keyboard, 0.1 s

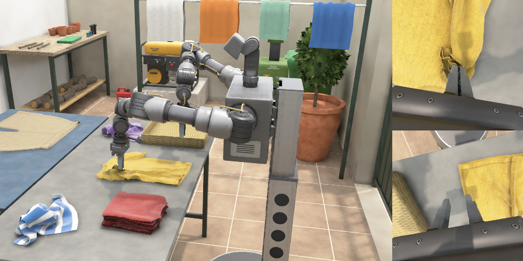R -57 781 1911, -2 100 -9, -17 -9 -98, 30. L -333 865 1725, -5 100 1, -18 0 -98, 3. Base. Camera 923, 1 37 93, 100 -1 0

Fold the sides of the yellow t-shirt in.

L> r5 w2 x3
